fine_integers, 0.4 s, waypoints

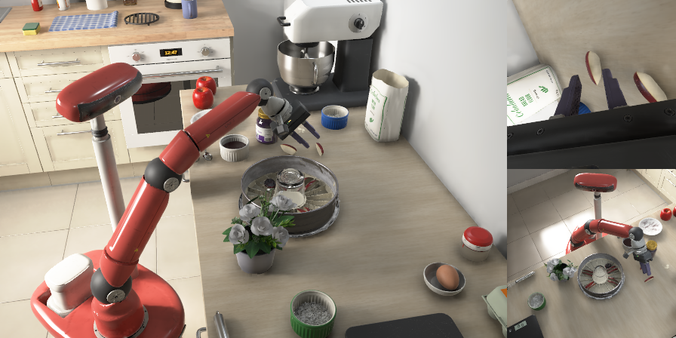R 386 561 954, 52 44 -73, -50 -54 -68, 31. Camera 952 -533 1706, -47 67 -58, 82 57 -1
38591,56087,95399,-22533,9253,-4398,3139

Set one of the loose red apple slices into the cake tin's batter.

40355,58045,92188,-22328,9342,-4395,2839
